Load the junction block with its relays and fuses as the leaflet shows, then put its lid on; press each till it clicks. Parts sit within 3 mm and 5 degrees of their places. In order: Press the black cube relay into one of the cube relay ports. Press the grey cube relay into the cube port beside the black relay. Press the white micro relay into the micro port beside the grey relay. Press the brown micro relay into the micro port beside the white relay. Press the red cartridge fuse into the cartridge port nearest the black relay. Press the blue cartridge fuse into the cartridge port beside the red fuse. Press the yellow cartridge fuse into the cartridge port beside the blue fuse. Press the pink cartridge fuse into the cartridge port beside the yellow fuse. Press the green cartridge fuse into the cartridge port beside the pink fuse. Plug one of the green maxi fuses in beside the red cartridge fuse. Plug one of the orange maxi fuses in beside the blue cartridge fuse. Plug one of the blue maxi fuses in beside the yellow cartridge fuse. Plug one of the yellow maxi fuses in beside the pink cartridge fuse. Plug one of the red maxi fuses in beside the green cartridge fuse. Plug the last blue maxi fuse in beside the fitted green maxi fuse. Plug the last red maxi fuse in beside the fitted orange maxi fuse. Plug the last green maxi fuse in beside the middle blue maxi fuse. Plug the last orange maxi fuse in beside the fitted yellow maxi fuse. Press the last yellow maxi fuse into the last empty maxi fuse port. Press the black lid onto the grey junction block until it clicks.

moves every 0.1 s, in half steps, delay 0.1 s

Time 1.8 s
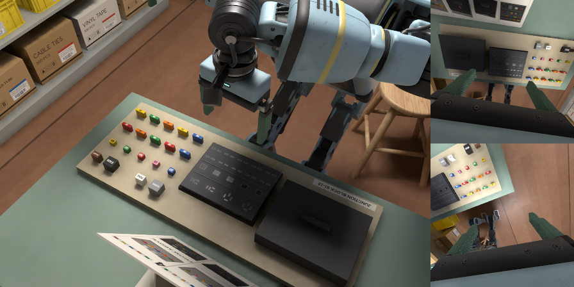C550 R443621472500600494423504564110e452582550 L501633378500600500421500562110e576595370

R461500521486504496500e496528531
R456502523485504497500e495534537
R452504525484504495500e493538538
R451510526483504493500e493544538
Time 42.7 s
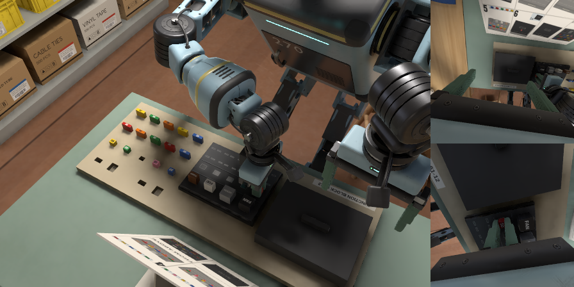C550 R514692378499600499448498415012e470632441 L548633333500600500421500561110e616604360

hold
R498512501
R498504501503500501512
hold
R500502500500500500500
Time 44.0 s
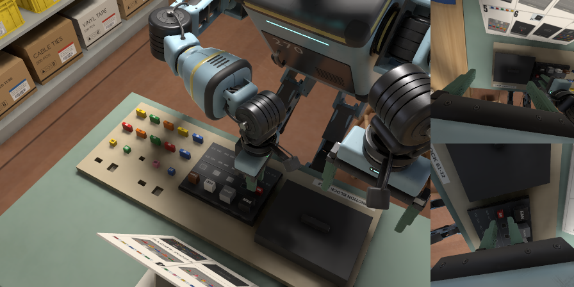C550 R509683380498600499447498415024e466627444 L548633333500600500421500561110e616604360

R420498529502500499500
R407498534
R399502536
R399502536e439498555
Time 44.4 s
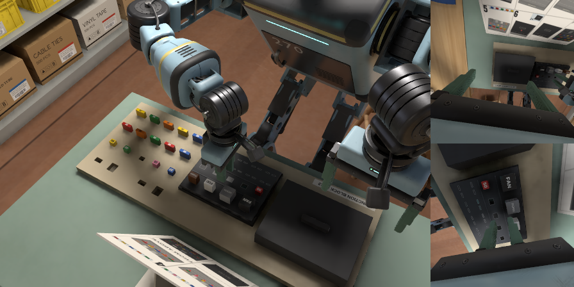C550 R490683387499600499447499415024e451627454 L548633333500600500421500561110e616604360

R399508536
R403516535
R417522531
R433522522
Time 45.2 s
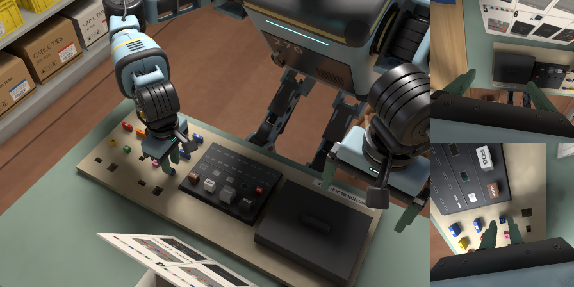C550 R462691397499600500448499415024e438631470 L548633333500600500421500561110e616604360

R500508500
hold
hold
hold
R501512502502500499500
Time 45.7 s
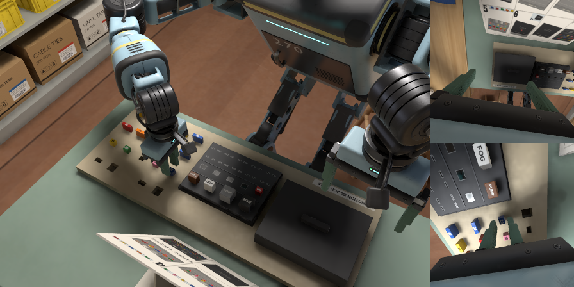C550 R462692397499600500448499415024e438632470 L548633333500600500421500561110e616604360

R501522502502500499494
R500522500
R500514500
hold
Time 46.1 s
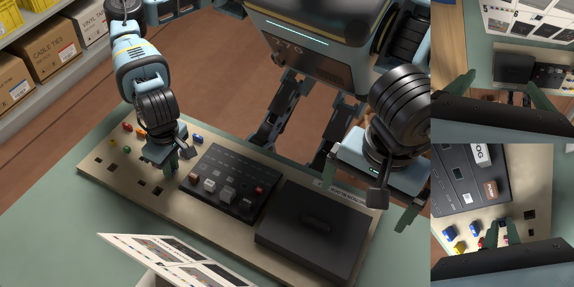C550 R462696397499600501448500415018e438634469 L548633333500600500421500561110e616604360

hold
R500500500500500500482
hold
hold
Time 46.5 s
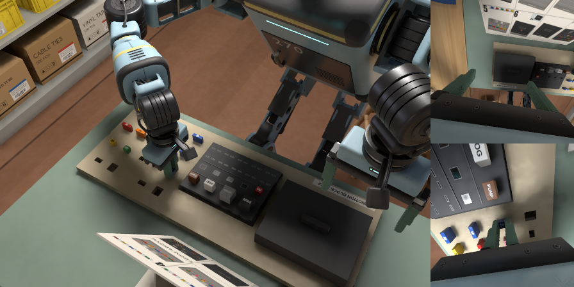C550 R462696397499600501448500415012e438634469 L548633333500600500421500561110e616604360

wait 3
R500490500
R500478500
R500466500
R502460499
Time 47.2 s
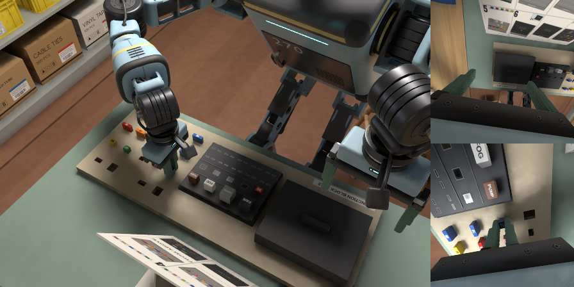C550 R462693397499600501448500415012e438632470 L548633333500600500421500561110e616604360

R510460497
R521464493e510476488
R544466488e520474474
R564468480
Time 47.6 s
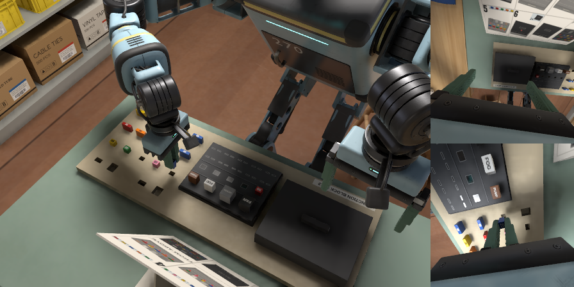C550 R465685396499600501447500415012e440627467 L548633333500600500421500561110e616604360

R587476472
R601488469
R608502465e558498440
R607512466e562502442
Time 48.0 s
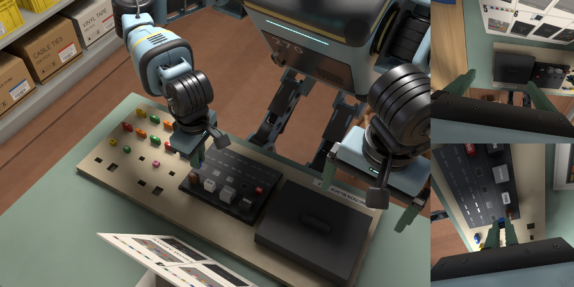C550 R485680390499600501447500415012e450626455 L548633333500600500421500561110e616604360

R590518473498500501500e556506452
R570522479e545510465
R546526485e531512477
R529524491
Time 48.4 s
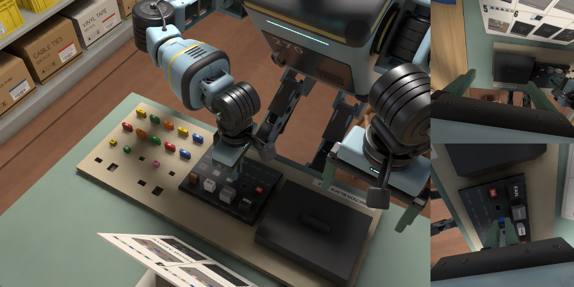C550 R503685384498600500447499415012e461628447 L548633333500600500421500561110e616604360

R512518496
R502516499
hold
hold
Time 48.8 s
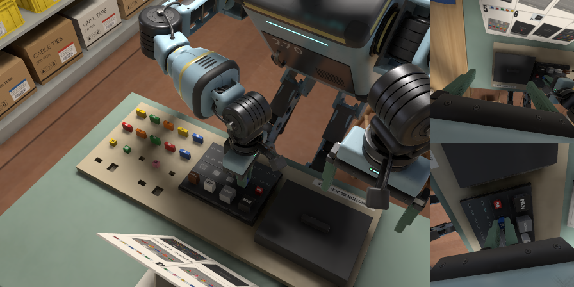C550 R506689383498600500447499415012e462629446 L548633333500600500421500561110e616604360

R500500500
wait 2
R500502500
R501504502
R503508501
R500512500
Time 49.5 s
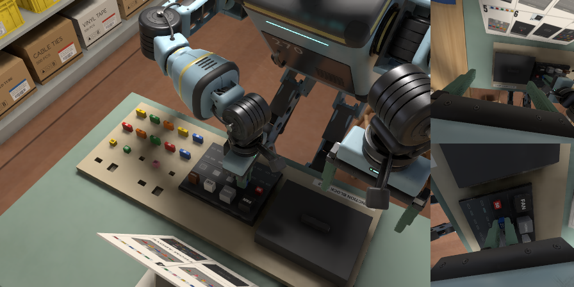C550 R506689383498600500447499415012e462630446 L548633333500600500421500561110e616604360

R500518500
R500522500
R500526500
R500530500
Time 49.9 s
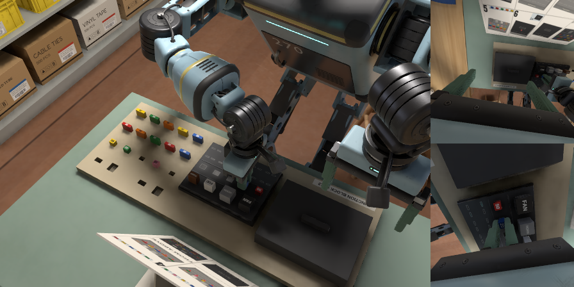C550 R506691383498600499447498415012e462631446 L548633333500600500421500561110e616604360

hold
hold
R500512500
R500504500502500499512
R500502500
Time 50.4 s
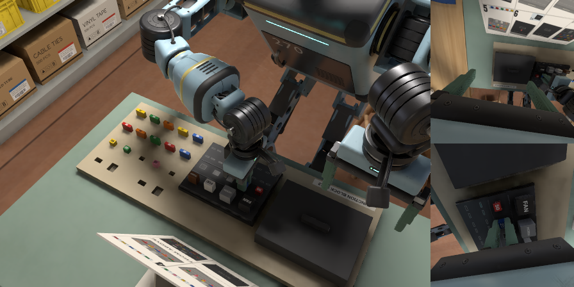C550 R506692383498600500447499415012e462632446 L548633333500600500421500561110e616604360

hold
hold
R500496500
R500482500
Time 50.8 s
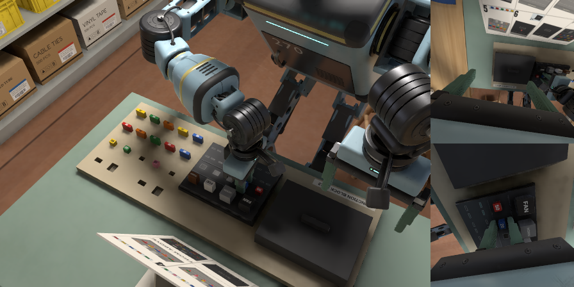C550 R506692383499600500447499415024e462632446 L548633333500600500421500561110e616604360

R498466501
R489460506498500501500
R476464510e482472514
R454478520
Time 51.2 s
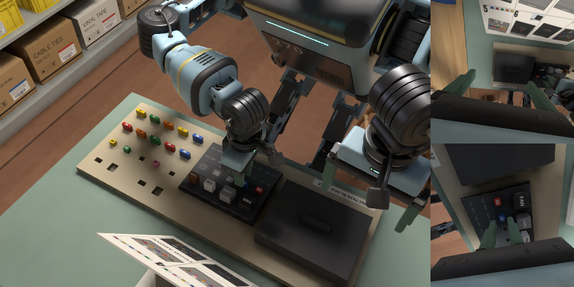C550 R504685384498600499447498415024e461629446 L548633333500600500421500561110e616604360

R433492531
R409500542
R392500548e428496570
R385500552
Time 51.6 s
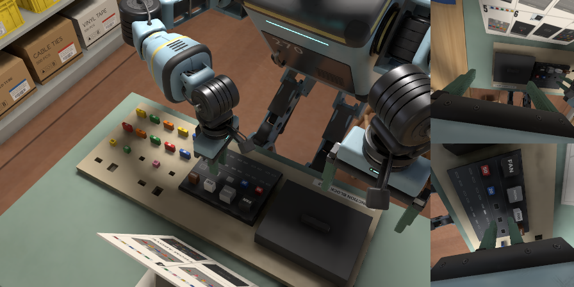C550 R485683393498600499447498415024e446626459 L548633333500600500421500561110e616604360

R386500554
R388500553
R387500551e455500574
R387500551e461500575
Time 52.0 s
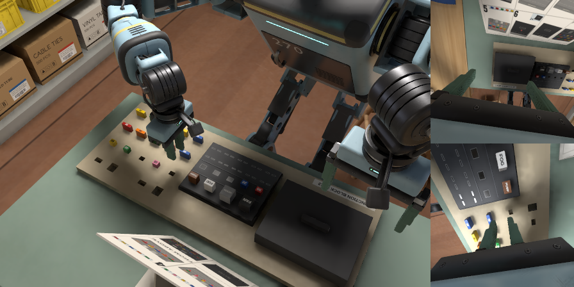C550 R460683405499600500447499415024e433627477 L548633333500600500421500561110e616604360

R385502552e467500574
R385508552
R389514550
R404522544503500501500
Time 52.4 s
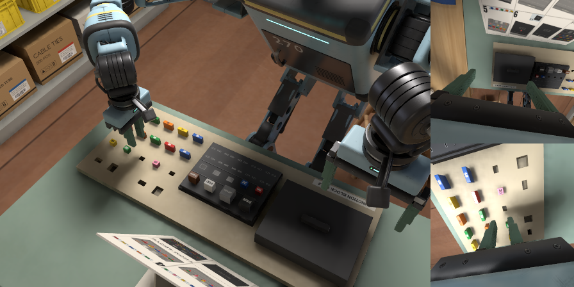C550 R435685416499600500447499415024e427629493 L548633333500600500421500561110e616604360

R427522532
R450524522
R470524511
R487520505
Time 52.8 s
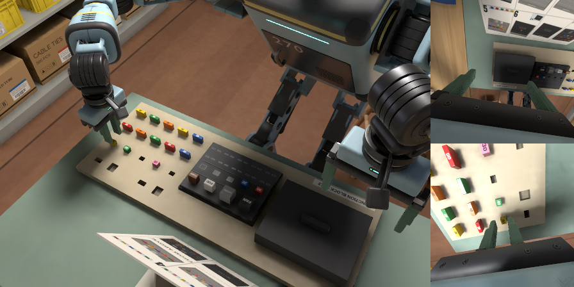C550 R423690422499600501448500415024e426632498 L548633333500600500421500561110e616604360

R496514502
R500508500
hold
hold
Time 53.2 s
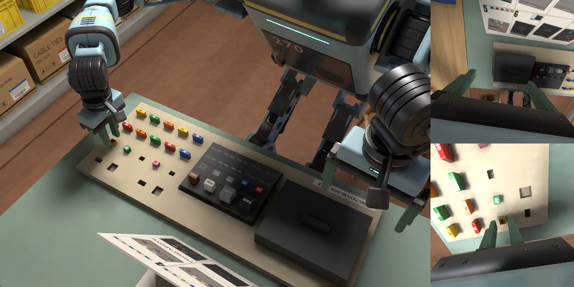C550 R422692422499600501448500415024e426633498 L548633333500600500421500561110e616604360

hold
R500510500e499496503
R500518500499500498494
R500518500
R499512498
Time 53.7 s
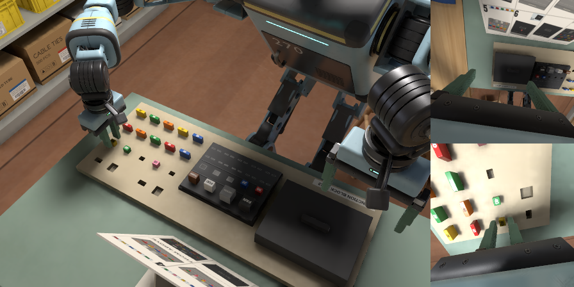C550 R422695422499600501448500415018e425633498 L548633333500600500421500561110e616604360

hold
hold
R500500500500500500482
hold
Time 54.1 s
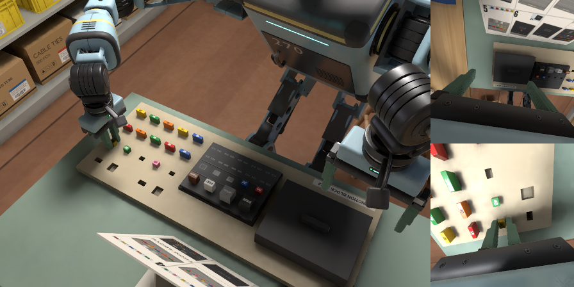C550 R422696422499600501448500415013e425634498 L548633333500600500421500561110e616604360

hold
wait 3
R500490500
R500478500
R502466499
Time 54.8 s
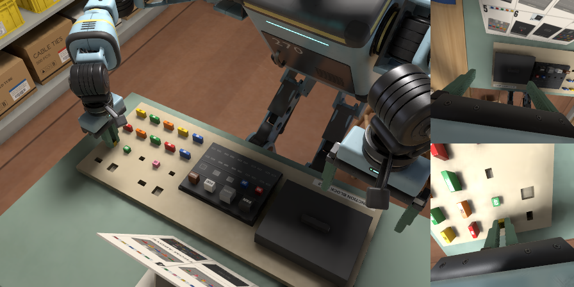C550 R422694422499600501448500415012e425633498 L548633333500600500421500561110e616604360

R502460499
R510460497
R520464491
R542466480
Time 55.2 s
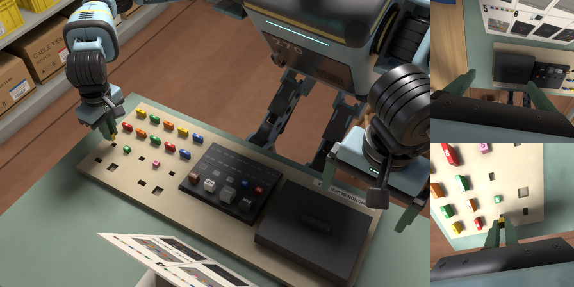C550 R423687422499600501447500415012e426630498 L548633333500600500421500561110e616604360

R562468472e509478470
R581476466e513480457
R596486458e517488450
R603494455e522496439
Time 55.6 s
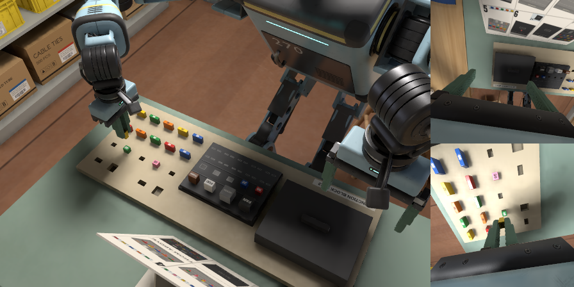C550 R439680415499600501447500415012e428626489 L548633333500600500421500561110e616604360

R605498455e525496437
R604502456e530494437
R603500455e538492430
R603498455
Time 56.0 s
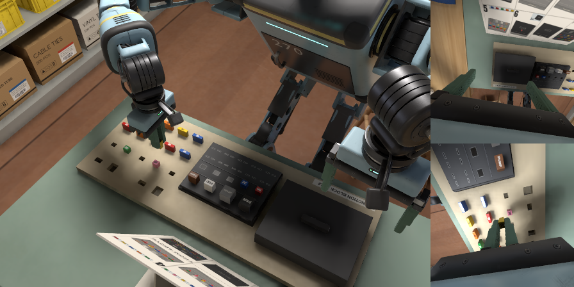C550 R461680404499600500447500415012e435624474 L548633333500600500421500561110e616604361

R604504456
R603508455
R601514455e558502431
R586520461
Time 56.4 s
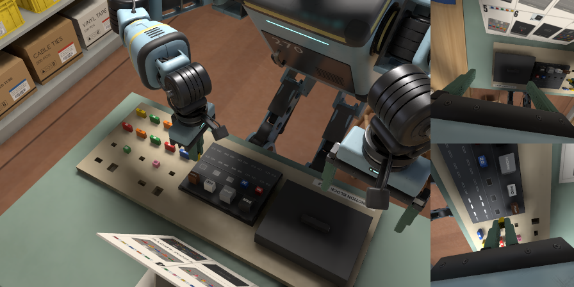C550 R484681394499600500448500415012e447625459 L548633333500600500421500561110e616604360

R567522469
R544522481
R526522489
R511520494
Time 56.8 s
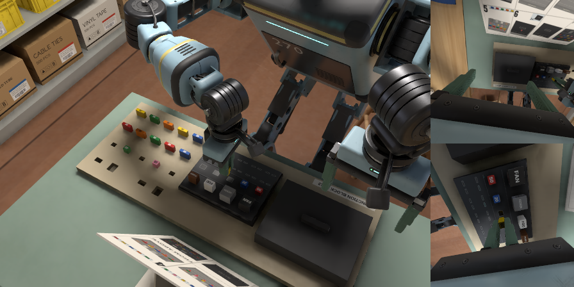C550 R497686388499600500447499415012e454628451 L548633333500600500421500561110e616604360

R502516499
R500508500
hold
R500500500
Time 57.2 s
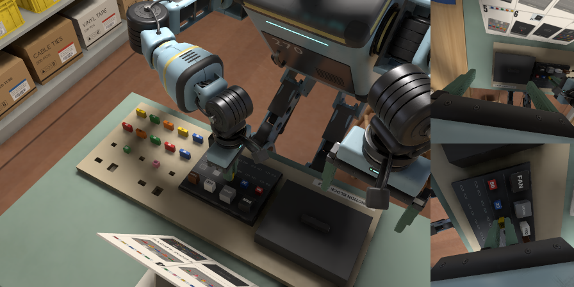C550 R498688388499600500448499415012e454629451 L548633333500600500421500561110e616604360

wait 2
R498502501
R498506501
R500510500
R500512500
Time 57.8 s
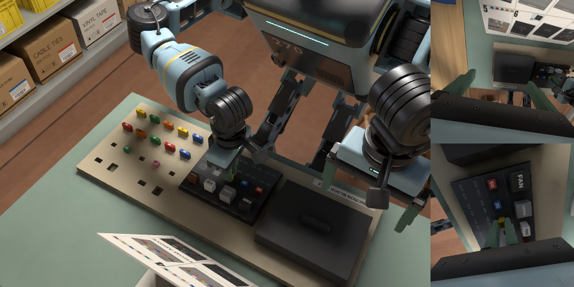C550 R498689388499600500448499415012e454630451 L548633333500600500421500561110e616604360

R500516500
R500522500
R500526500
R498530501
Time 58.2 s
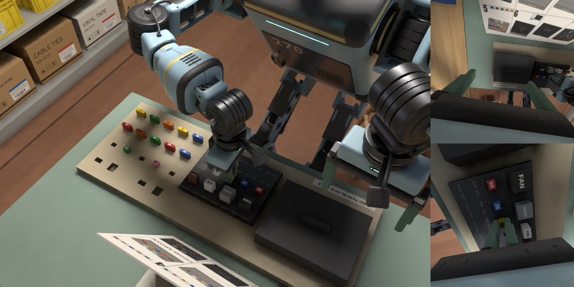C550 R498691388499600499448499415012e454631451 L548633333500600500421500561110e616604360

hold
hold
R500512500
R500504500502500499512
R500502500
